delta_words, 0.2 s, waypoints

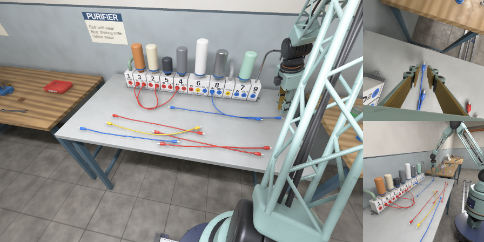R 559 569 676, 26 97 -1, -3 0 -100, 27. Base. Head -24 45. Camera 651, 0 70 71, 100 0 0

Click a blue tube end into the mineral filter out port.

R left 1 down 22 near 1 B500500500
